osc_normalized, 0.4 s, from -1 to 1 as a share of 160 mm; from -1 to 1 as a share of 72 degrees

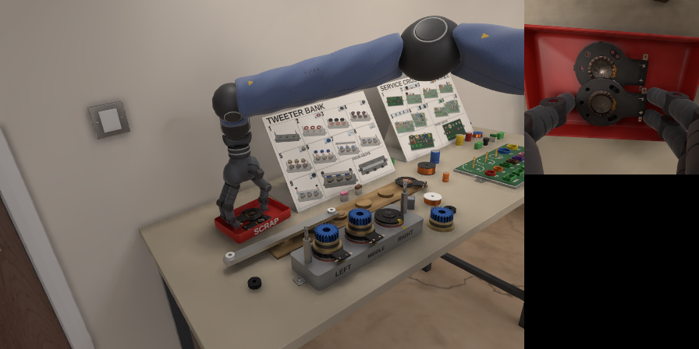R 1008 86 886, 0 1 -100, 6 100 1, 87, tips 0 -57 177, 15 53 178, -15 53 178. Base. Camera 296 594 1382, 71 -58 -40, -66 -74 -11

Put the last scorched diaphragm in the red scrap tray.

[0.001, -0.001, 0.004, -0.004, 0.004, -0.008, -0.17, 0.000, -0.039, 0.000, 0.000, 0.037, 0.001, 0.000, 0.038, -0.001, 0.000, 0.000, 0.000]
